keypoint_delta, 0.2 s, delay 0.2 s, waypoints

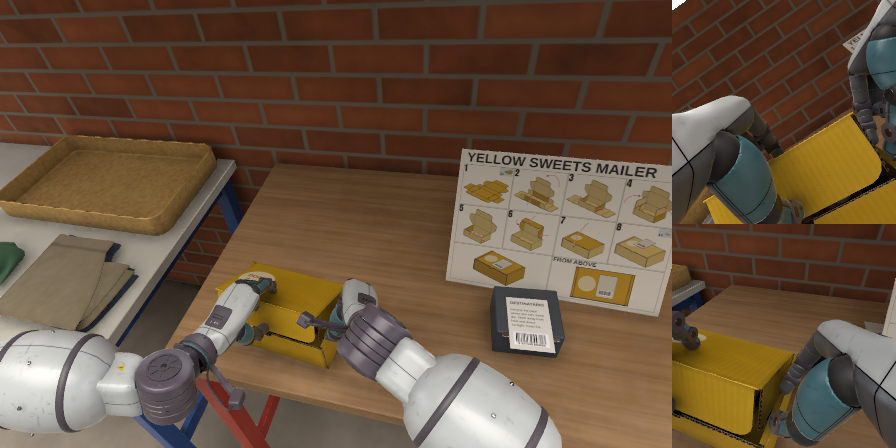R -93 736 480, -44 88 17, 33 -2 94, 13, tips 21 35 154, 23 81 155, 9 55 93. L -226 704 504, 22 80 56, -29 60 -75, 35, tips 21 -20 153, 22 -96 154, 9 -54 93. Base. Camera 835, -9 69 71, 99 12 0

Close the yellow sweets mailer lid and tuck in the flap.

R497513498503501501500501493t500501500i500499500m500499500 L497516493506490517502490506t501499500m500500500 B501500499
